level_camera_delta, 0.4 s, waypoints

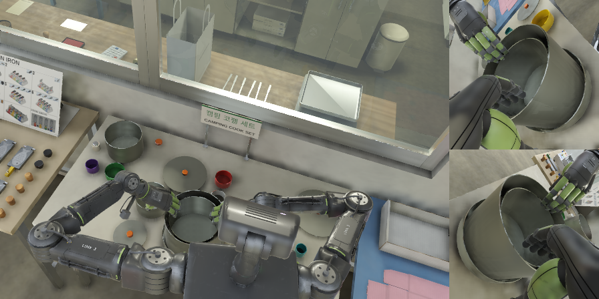R 134 1284 667, 2 98 19, -99 0 11, 84, tips 15 -3 124, 21 96 125, 4 97 125, -12 97 121, -27 94 107. L -107 1282 702, 3 98 18, -99 0 16, 84, tips 15 3 125, 21 -96 126, 4 -97 125, -12 -97 122, -27 -96 107. Base. Camera 1441, 7 78 62, 100 -9 0

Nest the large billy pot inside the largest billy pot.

R501500500500500500500t500500500i500500500m500500500r500500500l499504499 L502500501500500500499t500500500i500500500m500500500r500500500l499498499 B500500500
